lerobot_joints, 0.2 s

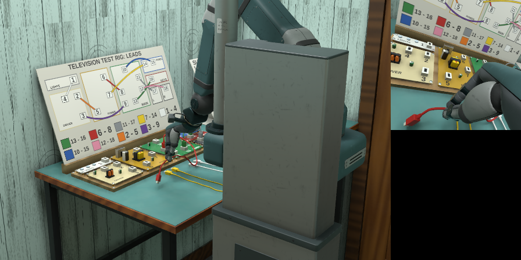R joints -81 43 122 -25 23, 118 511 89, -22 12 -97, 47 88 0, 0, tips 16 39 126, 17 53 126, 7 45 63. Torso joints 695. Base. Camera -1073 -563 698, 74 60 -31, 63 -78 0
{"j1.pos": -80.5, "j2.pos": 43.2, "j3.pos": 122.3, "j4.pos": -25.0, "j5.pos": 23.2, "grip.pos": 0, "thumb_x.pos": 15.6, "thumb_y.pos": 38.9, "thumb_z.pos": 125.8, "index_x.pos": 17.2, "index_y.pos": 53.0, "index_z.pos": 126.1, "middle_x.pos": 6.7, "middle_y.pos": 45.3, "middle_z.pos": 62.6, "t1.pos": 694.6, "forward.pos": 0.0, "left.pos": 0.0, "turn_left.pos": 0.0}

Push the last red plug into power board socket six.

{"j1.pos": -80.1, "j2.pos": 47.4, "j3.pos": 124.2, "j4.pos": -32.6, "j5.pos": 29.2, "grip.pos": 0, "thumb_x.pos": 16.8, "thumb_y.pos": 54.6, "thumb_z.pos": 120.9, "index_x.pos": 19.1, "index_y.pos": 39.4, "index_z.pos": 121.4, "middle_x.pos": 6.7, "middle_y.pos": 44.6, "middle_z.pos": 63.2, "t1.pos": 694.5, "forward.pos": -0.1, "left.pos": 0.0, "turn_left.pos": 0.0}
